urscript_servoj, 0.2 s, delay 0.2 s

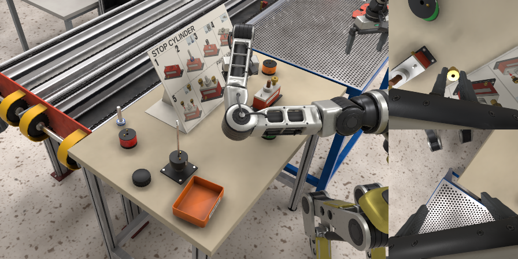R joints 120 19 -92 90 -62 97 -107, 402 -32 967, 0 0 -100, 0 100 0, 110. L joints -19 89 44 108 98 -115 16, 318 450 908, -1 0 -100, 7 100 0, 24. Torso joints 235. Base. Camera -681 773 1699, 72 -12 -68, -17 -99 0
servoj([2.0924, 0.3268, -1.6136, 1.5746, -1.0739, 1.6909, -1.8733]) # right
rq_move(0) # right
servoj([-0.3273, 1.5614, 0.7744, 1.8921, 1.7138, -2.0012, 0.2729]) # left
rq_move(200) # left
set_torso([0.235])
set_base([0.000, 0.000, 0.0000])

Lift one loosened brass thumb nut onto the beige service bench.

servoj([-0.3633, 1.4610, 0.7153, 1.9512, 1.6008, -1.9372, 0.1896]) # left
rq_move(254) # left
set_base([0.000, 0.000, 0.0003])
